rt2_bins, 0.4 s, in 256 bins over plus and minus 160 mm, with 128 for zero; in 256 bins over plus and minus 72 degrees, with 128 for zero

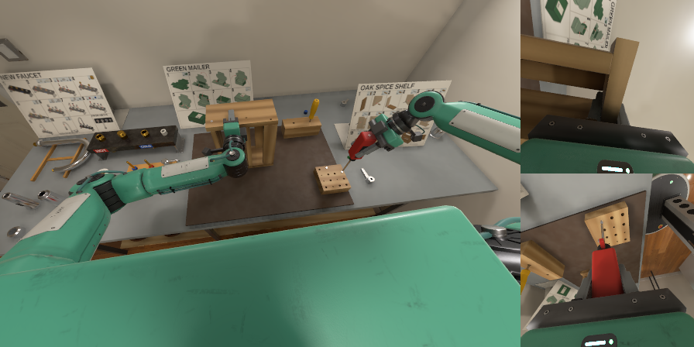R 472 -421 212, 6 52 -85, -99 12 0, 42. L 638 14 276, 100 -1 0, 0 0 100, 18. Base. Head -9 58. Camera 124 -12 701, 52 -8 -85, -15 -99 0

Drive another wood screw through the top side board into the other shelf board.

0 128 128 122 128 128 128 181 128 128 128 128 128 128 255 128 128 128 128 128
